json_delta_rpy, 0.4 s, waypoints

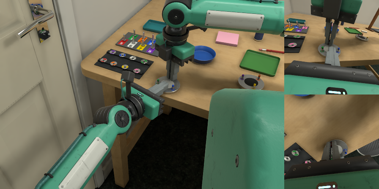R 410 -536 823, 0 0 -100, -94 35 1, 5. L 409 -480 820, -15 -98 -14, -99 15 0, 0. Camera 146 62 1339, 39 -63 -68, -85 -52 0

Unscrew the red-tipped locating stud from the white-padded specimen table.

{"right": {"position": {"x": 0.2, "y": -1.4, "z": -1.2}, "rotation": {"roll": -0.2, "pitch": -0.5, "yaw": 52.4}, "grip": 0.00}, "left": {"position": {"x": 1.4, "y": -0.4, "z": -10.9}, "rotation": {"roll": 1.7, "pitch": 0.0, "yaw": 0.0}}}
